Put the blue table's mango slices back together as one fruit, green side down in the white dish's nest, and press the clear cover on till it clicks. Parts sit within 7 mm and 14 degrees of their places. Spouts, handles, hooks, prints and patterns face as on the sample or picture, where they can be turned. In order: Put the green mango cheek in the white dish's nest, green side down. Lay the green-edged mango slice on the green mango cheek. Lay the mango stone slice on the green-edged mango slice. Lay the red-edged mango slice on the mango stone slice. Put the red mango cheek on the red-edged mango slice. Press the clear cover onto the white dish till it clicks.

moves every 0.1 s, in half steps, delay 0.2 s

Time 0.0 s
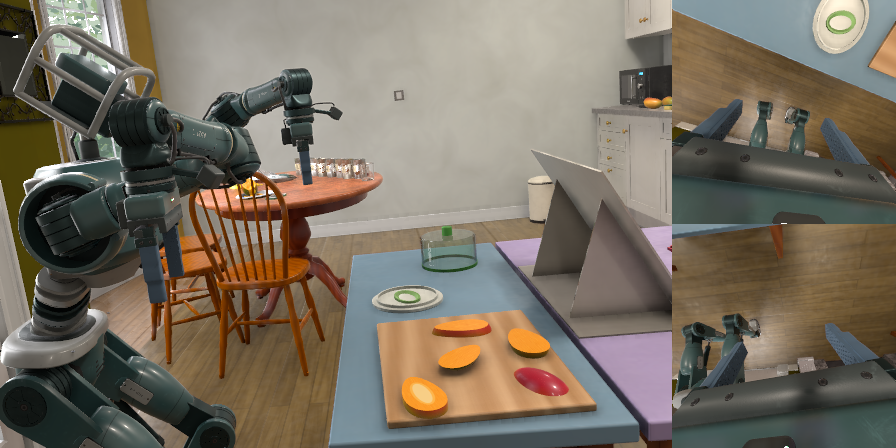C511 R438557448500600500506500400110e452519519 L479544597500600500507500400110e431501653

hold
R509498491492496501500e499498508
R522496478480490502500e500504520
R542492458462482504500e503520532
R564488436444472505500
R581482424430466509500
R591476423427464511500
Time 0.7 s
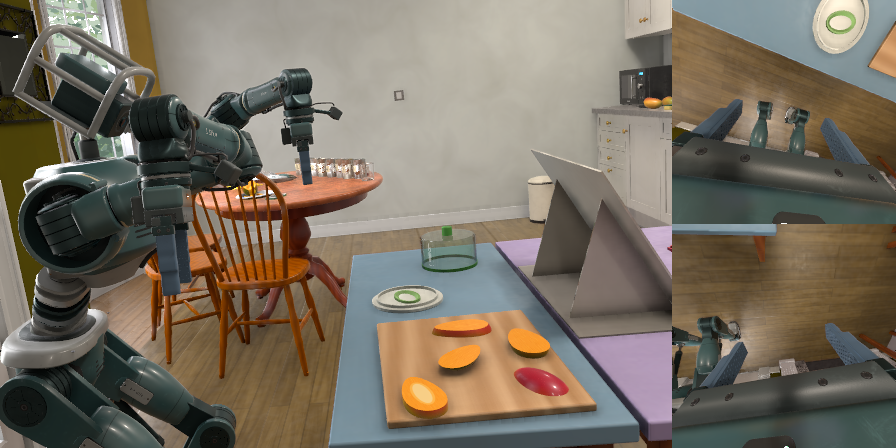C511 R449555437500595467523468408110e453523525 L479544597500600500507500400110e431500653

R595470425425462513500
R598468429425460515500
R599466440423460517500
R598466455423460517500
R598466473425462519500
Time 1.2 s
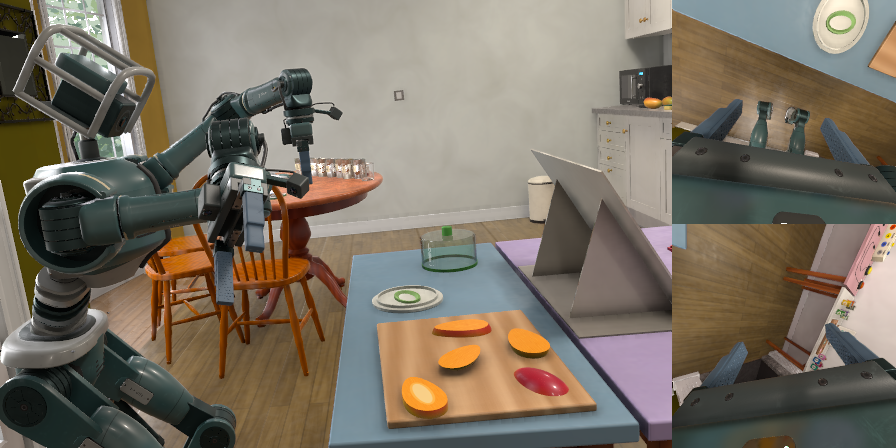C511 R475547419512552416556426462110e453545532 L479544597500600500507500400110e431500653

R600468493426462521500
R600470517424462521500
R596470537424462521500
R595474551424464523500
R592476562426466525500
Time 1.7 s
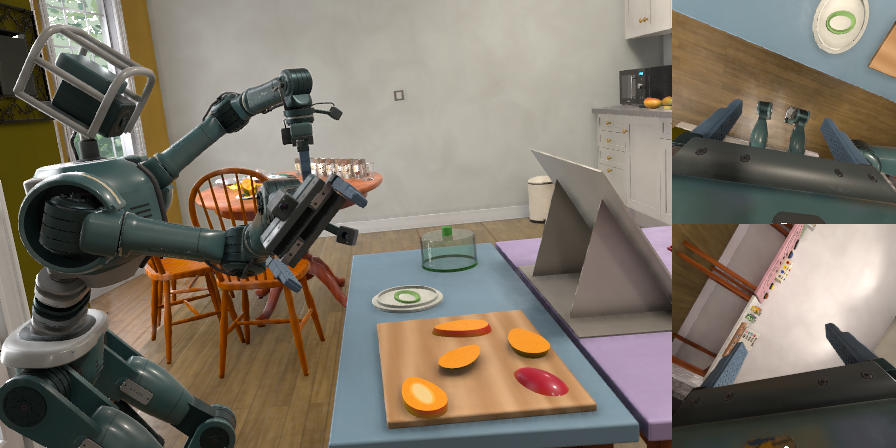C511 R499539420537499407570435529110e447571532 L479544597500600500507500400110e431500653

R591480572426466527500
R590484578426464529500
R586490582427464531500
R583496589427464533500
R577502593429464533500
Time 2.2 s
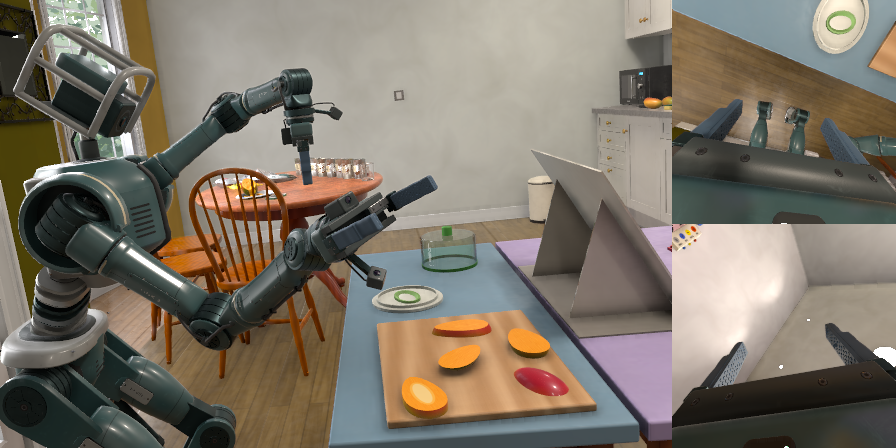C511 R523534439568458441562491578110e432596507 L479544597500600500507500400110e431500653

R569510594429464535500
R559518593427466535500e454422332
R549524590427466533500e466392351
R534530587429464533500
R520536583429464531500
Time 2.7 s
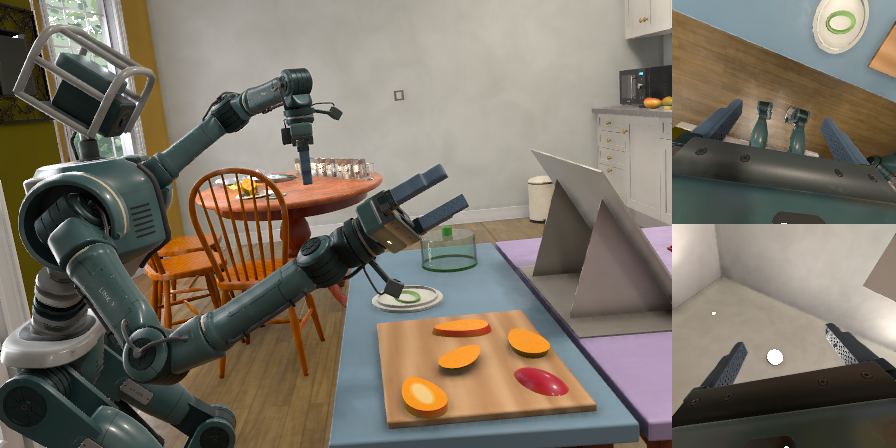C511 R541536465592461497528560575110e420583465 L479544597500600500507500400110e431500653

R499542576428462529500
R481546570430458529500
R464546562432454528500
R451546553435452530500
R440546546435454532500
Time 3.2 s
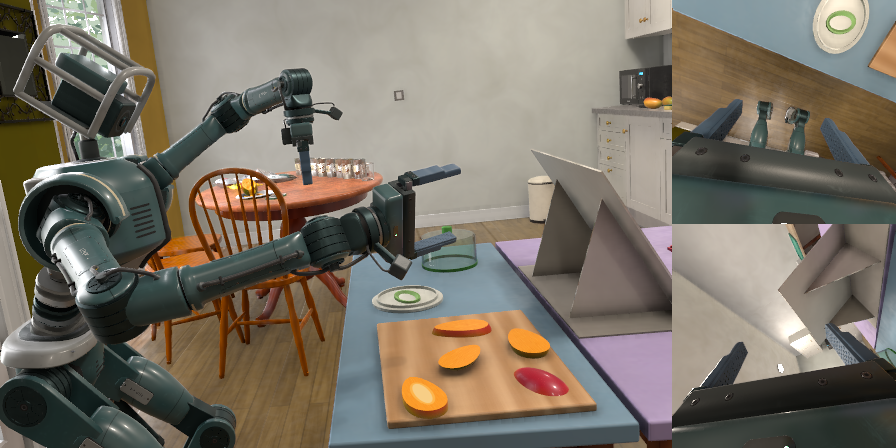C511 R539547487588501547486596524110e417557450 L479544597500600500507500400110e432500653

R429544539435456532500
R421542532435458534500
R414540524435458536500
R407536519433460538500
R403532515433460536500
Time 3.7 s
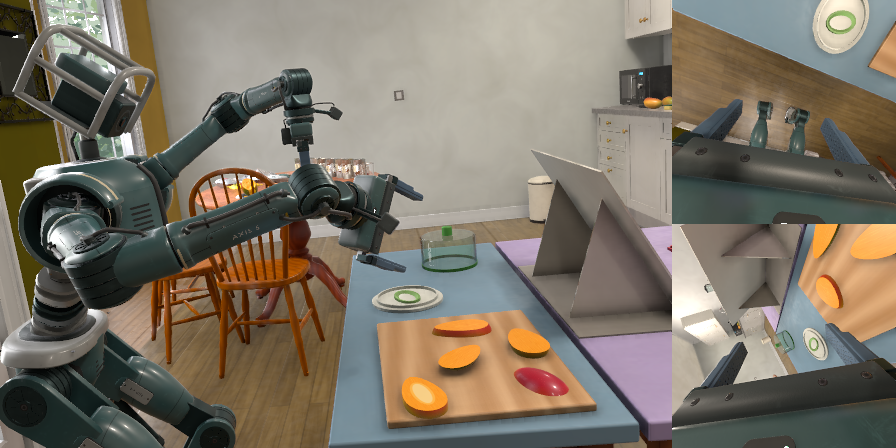C511 R519559497555558559462581456110e418546449 L479544597500600500507500400110e432500653

R400526509433460536500
R400524503435462536500e524464518
R407518499439466534500e517462514
R419512498447470529500
R440506498460476524500
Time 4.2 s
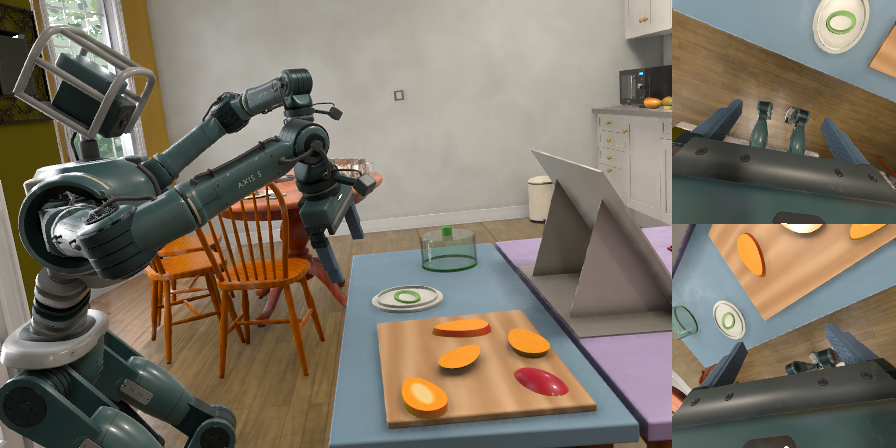C511 R493566499514597522469525408110e423537452 L479544597500600500507500400110e431501653

R460504498473482517500
R478502498487490509500
hold
hold
R500500502500500500500
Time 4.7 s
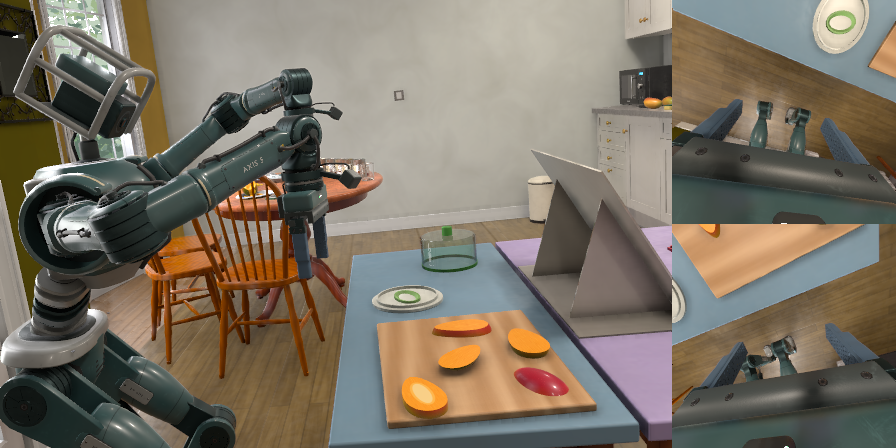C511 R483567498500600500480500402110e426535454 L479544597500600500507500400110e431501653

hold
B501500500
B507497501
B518491501
B530486502
B540481503
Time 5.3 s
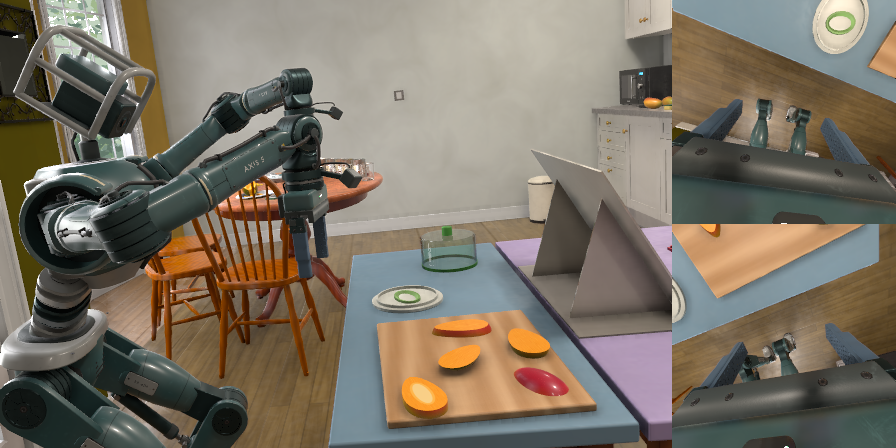C511 R485567498500600500480500402110e429535453 L481544597501600500507500400110e435501652

B548477504
B554475504
B556474504
B556474505
B553475505
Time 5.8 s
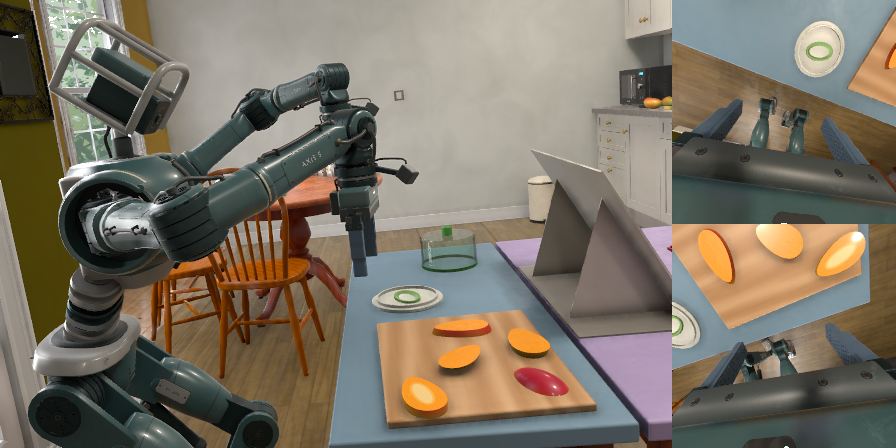C511 R512567489500600500481500402110e458535444 L506544588500600500508500400110e461501643

B548478504
B540481503
B530486502
B519491501
hold
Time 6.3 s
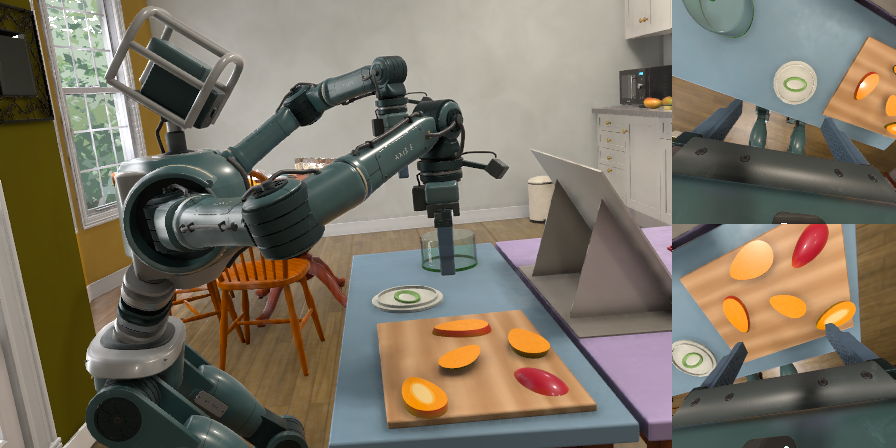C511 R540567481500600500483500401110e485535435 L533544580500600500510500400110e485501634

hold
hold
hold
hold
hold
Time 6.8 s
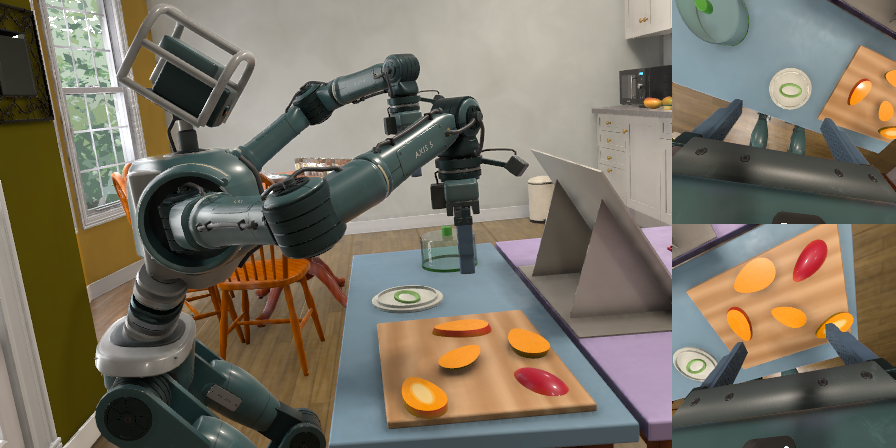C511 R543567480500600500483500401110e487535435 L536544579500600500510500400110e486501634

hold
R498510498500488500460 L502500520
R496520496500472500460 L502500544
R494534497500452500460 L505502576
R491546495500438500465 L507502600
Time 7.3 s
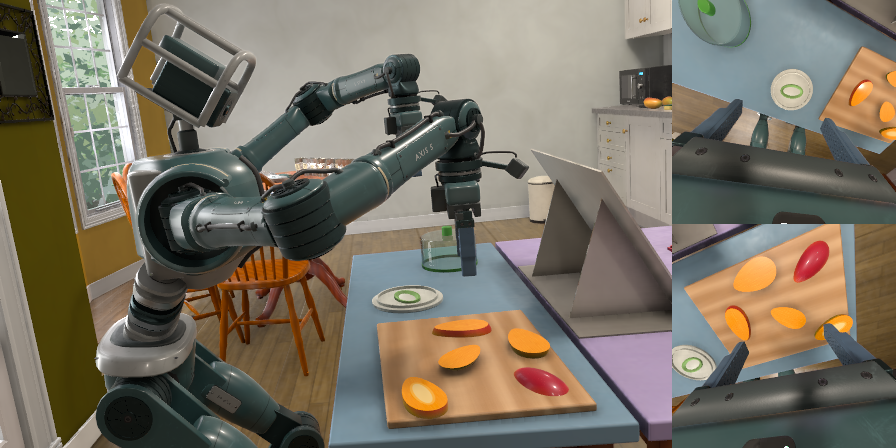C511 R543570479500600500498500400092e486536434 L537544585500600500510500400110e486501637

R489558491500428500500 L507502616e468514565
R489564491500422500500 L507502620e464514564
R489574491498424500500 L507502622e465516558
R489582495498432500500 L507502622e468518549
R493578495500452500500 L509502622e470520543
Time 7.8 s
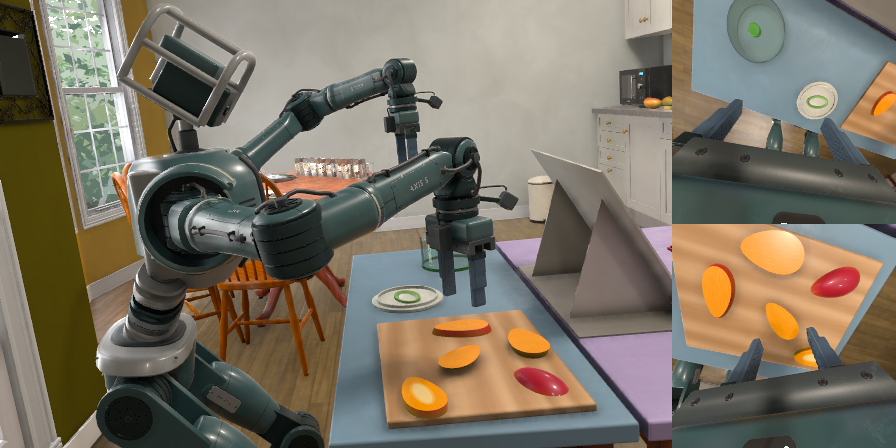C511 R540588477500600500561500421062e482541430 L538545618500600500510500400110e477506654

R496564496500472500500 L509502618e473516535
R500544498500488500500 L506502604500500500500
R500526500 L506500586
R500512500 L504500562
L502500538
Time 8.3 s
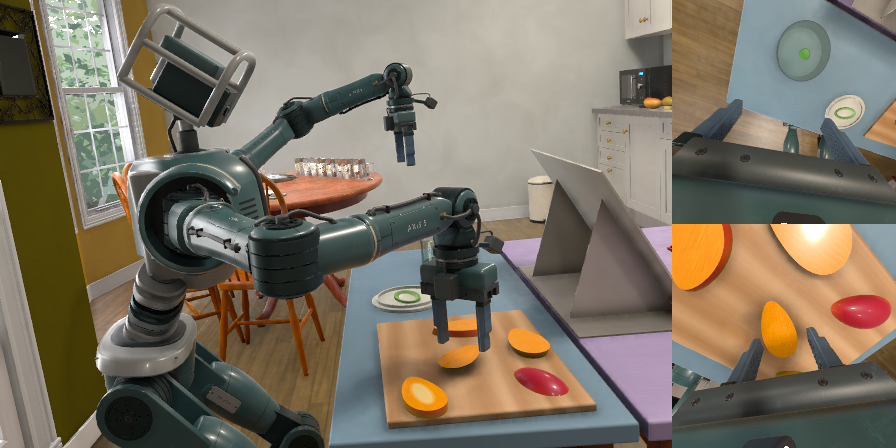C511 R539601477500600500575500434062e480546429 L540545644500600500510500400110e471510663

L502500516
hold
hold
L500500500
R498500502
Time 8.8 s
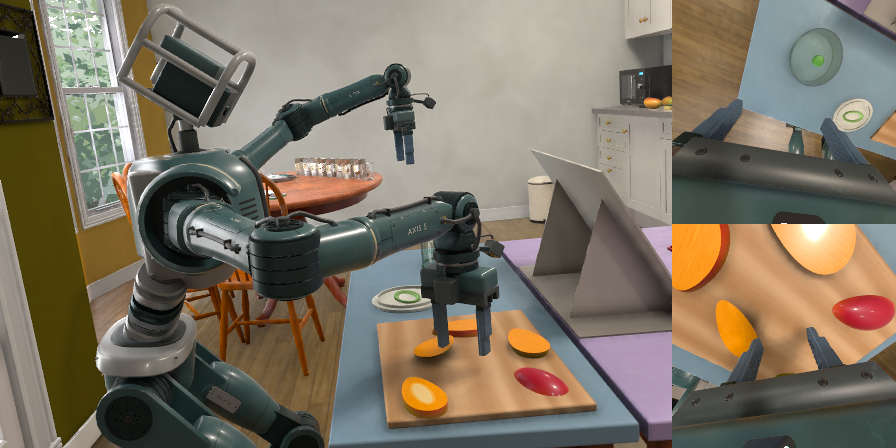C511 R539601477500600500575500434062e480546429 L540545649500600500510500400110e470511664

R489500515
R477500532
R466500547500498502500
R461502554502496502500
R468502545
R479500530
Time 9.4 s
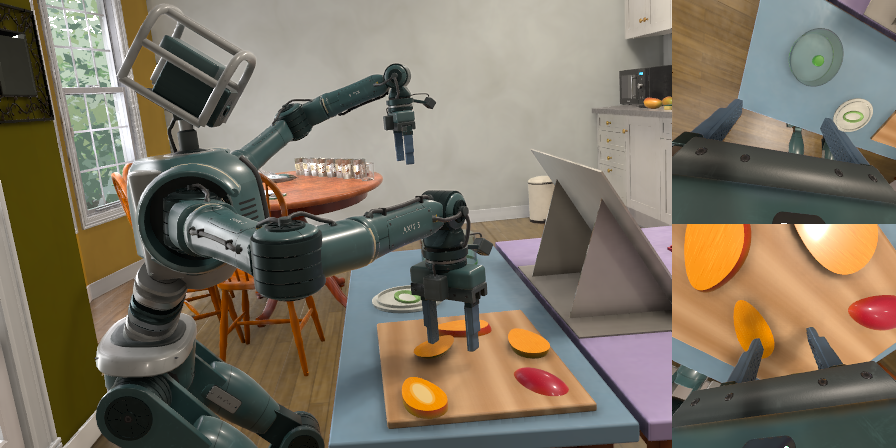C511 R532601486500600500576501435062e481547430 L540545649500600500510500400110e470511664

R489500515
hold
hold
hold
R502514500
R502526500500500500497
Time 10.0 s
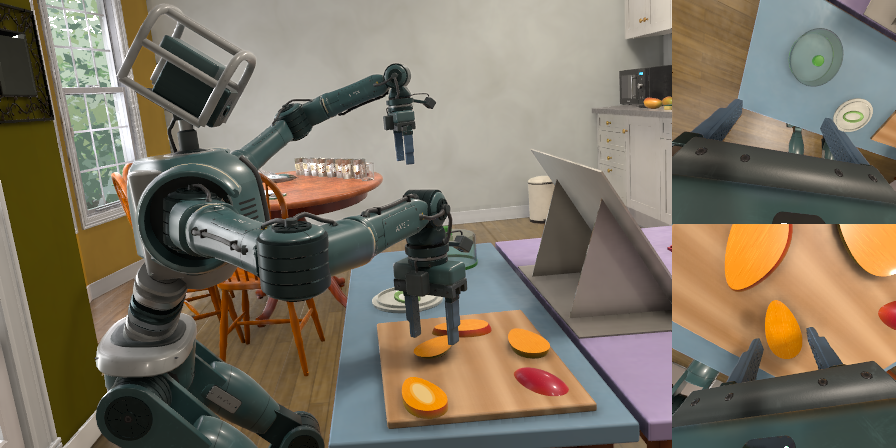C511 R529601490499600501576501435062e482547431 L540545649500600500510500400110e470511664

R500524500e500500500
R500516500
R500508500500500498497
hold
R500500500500500500497
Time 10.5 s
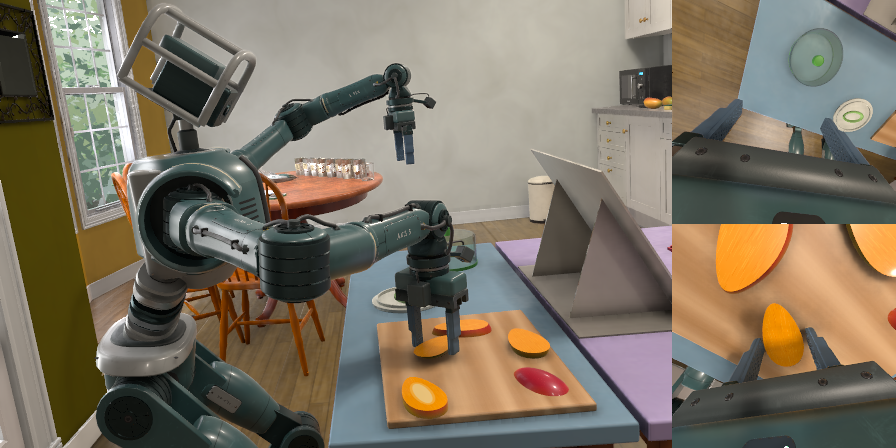C511 R530606490499600501576501435056e482548431 L540545649500600500510500400110e470511664

hold
R500498500500500500497
hold
R500500500
hold
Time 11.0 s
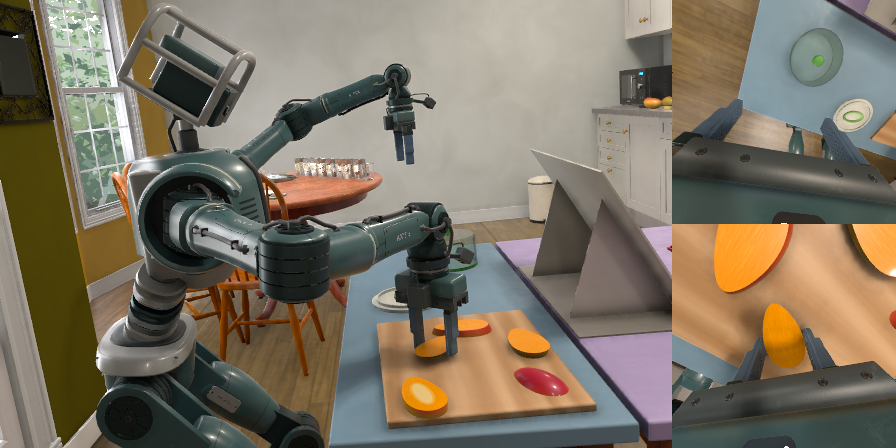C511 R530606490500600501576501435051e482548431 L540545649500600500510500400110e470511664

hold
R500500500500500500496
R500500500500500500509
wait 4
R500486502
R501470506500506500500
R499460530500524500500
R497460558500544500500
R498470583500562500500
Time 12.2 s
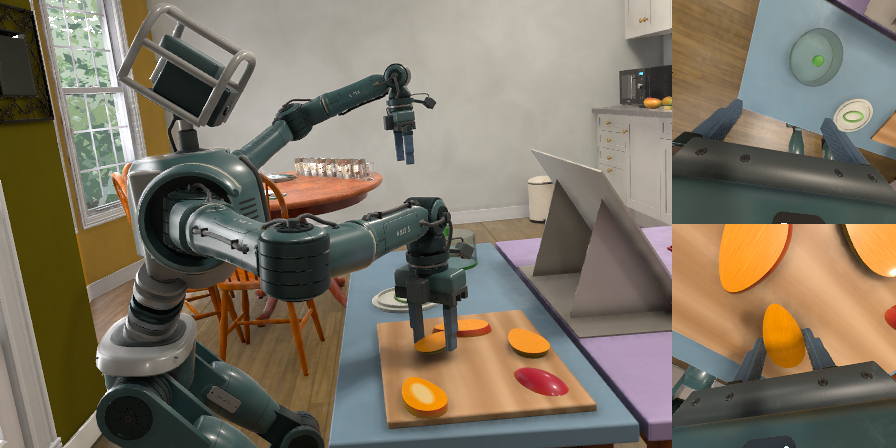C511 R529601493500600501570501429051e484547432 L540545649500600500510500400110e470511664

R497486597500574500500
R497496601500580500500e563496566
R497500601500580500500
R497502601500580498500 L500500500
R497504601502580498500
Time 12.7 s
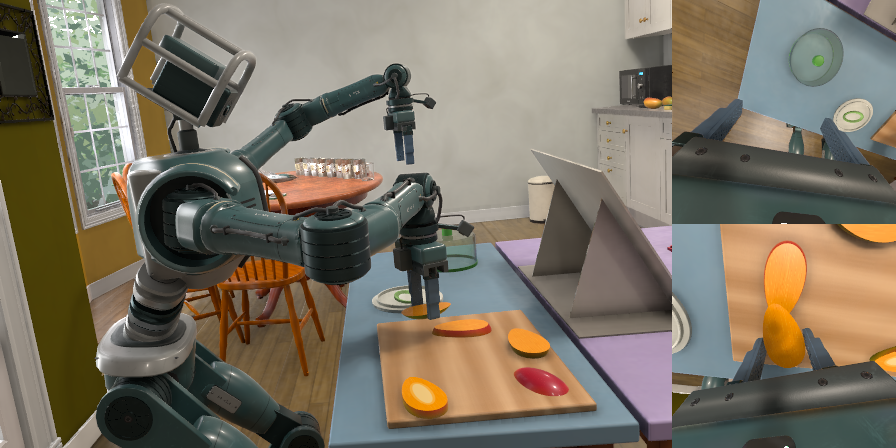C511 R529597515500600500518500402051e500546449 L540545649500600500510500400110e470511664

R498504603502580500500
R495504601502580500500
R495502601500580500500
R495502601502580500500e525502590
R497504599502578498500e519498591
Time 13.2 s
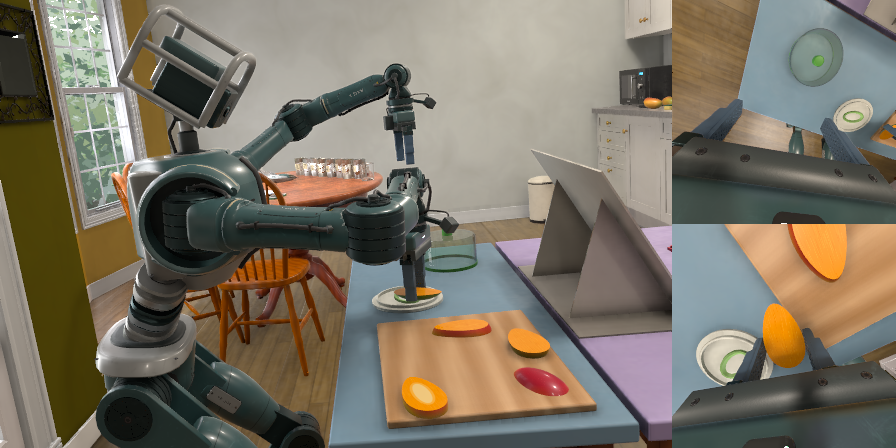C511 R527598543499600500446499416051e511548473 L540545649500600500510500400110e470511664

R499508593502574498500
R497512579502562500500
R498514560502548500500
R499516536500530498500
R500516516500514498500
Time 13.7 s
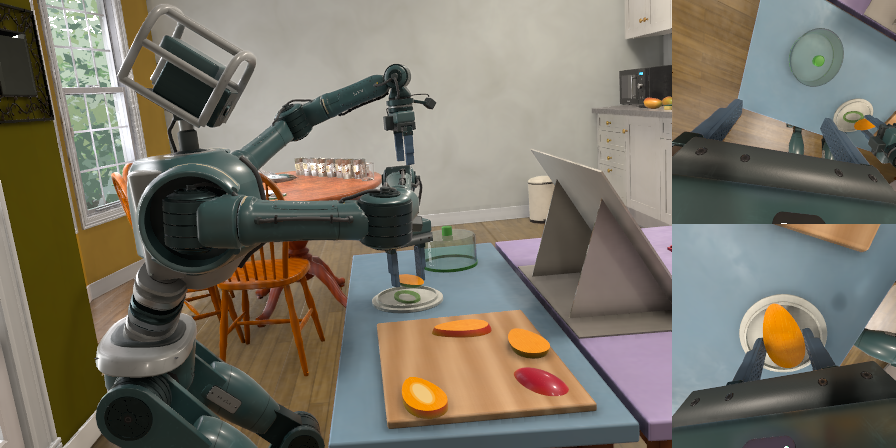C511 R526600568499600501406499466051e514550494 L540545649500600500510500400110e470511664

R498510504
hold
R500500500
hold
R500502500
R498512498502504502500
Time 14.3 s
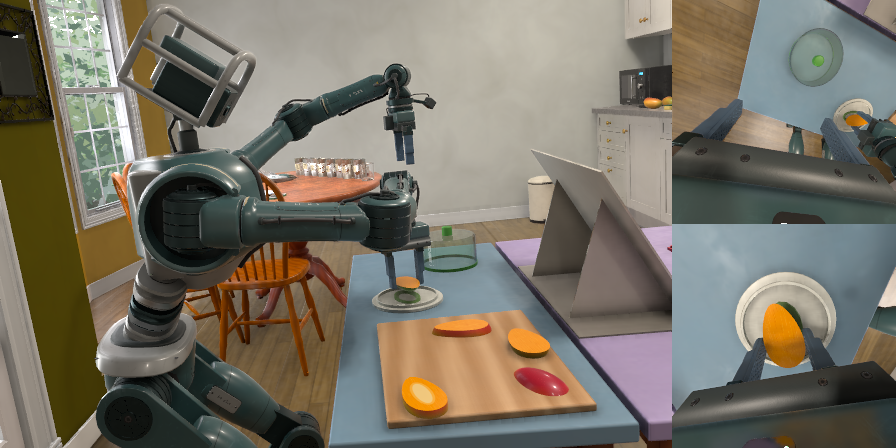C511 R526603571500600501403500476051e514551496 L540545649500600500510500400110e470511664

R496524498504506504500
R498524498
R500518500500500500516
hold
hold
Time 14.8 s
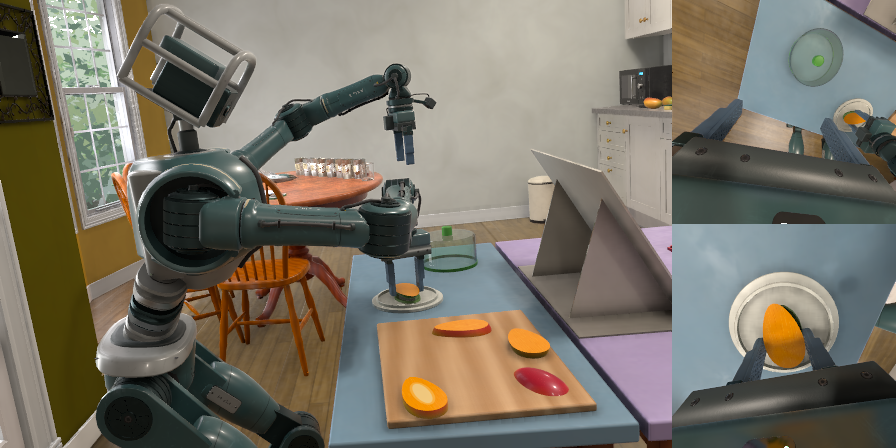C511 R526608571498600502402499478056e514554495 L540545649500600500510500400110e470511664

R500500500
hold
hold
R502482498
R505466489
R522462456500502500500e502478460
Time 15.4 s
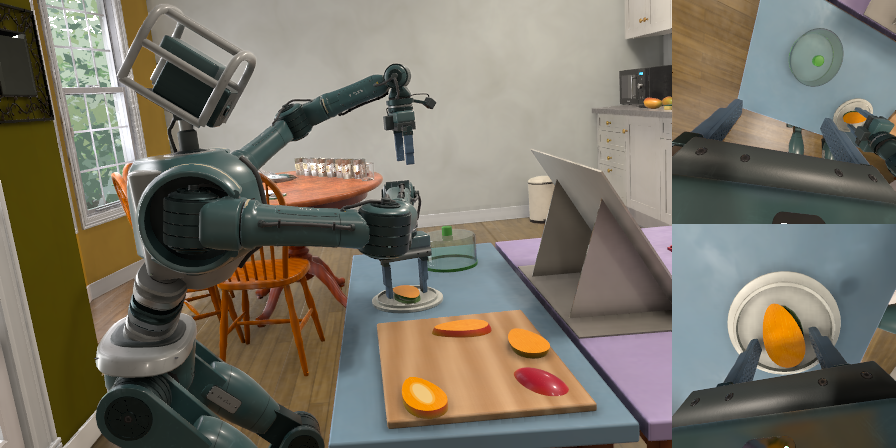C511 R526606571498600502402499478067e514554495 L540545649500600500510500400110e470511664

R539472422500504500500e500478432
R551480399500506500500
R554488388500506500500
R556492386500506500500
R558496386498506500500
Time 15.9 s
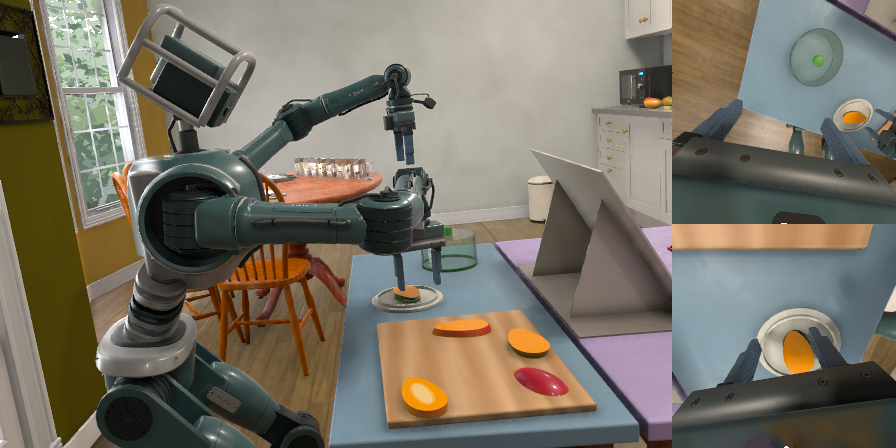C511 R536599550499600503402499482067e512550477 L540545649500600500510500400110e470511664

R558496386498506500500
R556496386500506500500e476490438
R555498384500506500500e474486442
R556498386498506500500
R556498388498506500500
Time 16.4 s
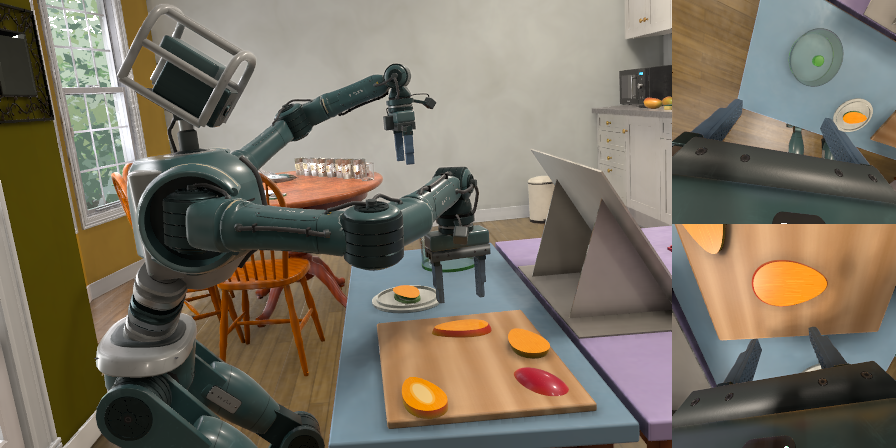C511 R552598519499600503401499487067e506548458 L540545649500600500510500400110e470511664

R554502394498506498500
R546508409498506498500
R533512429
R520516458500502500500
R510518481
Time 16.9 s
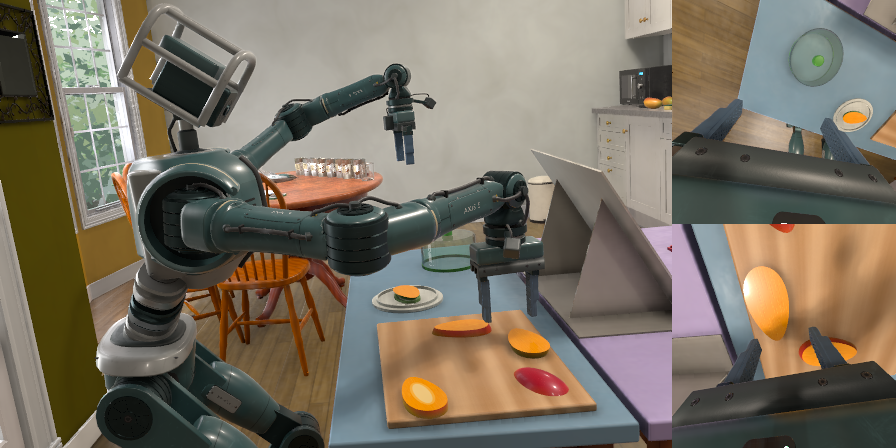C511 R565599494499600502400499492067e502548452 L540545649500600500510500400110e470511664

R504514496
hold
hold
hold
hold
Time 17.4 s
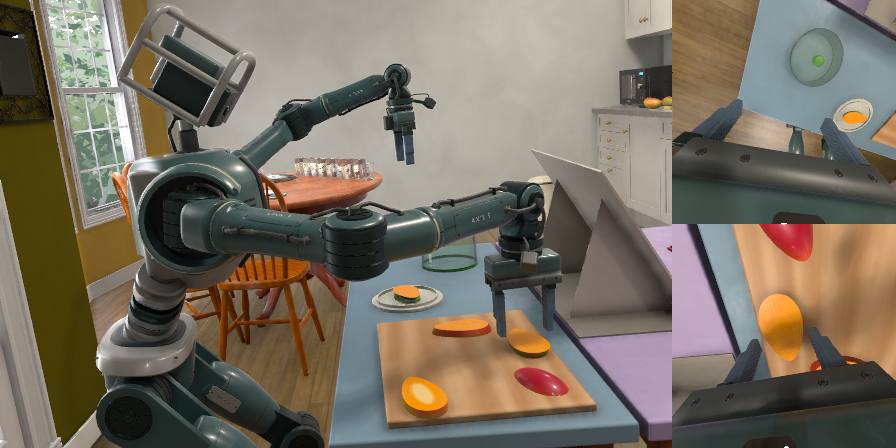C511 R567602490499600502400499493067e502549451 L540545649500600500510500400110e470511664

R500512502
R500524502498502498497
R500526500
R500518500500500500496
R500510500
R500502502500500500497
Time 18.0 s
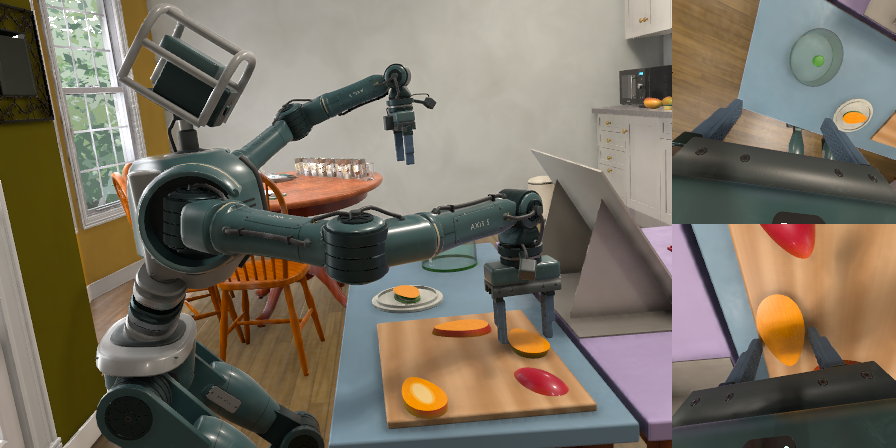C511 R567606490500600501400500494063e502551452 L540545649500600500510500400110e470511664

R500500500
R500500500500500500497
hold
R500500500500500500497
hold
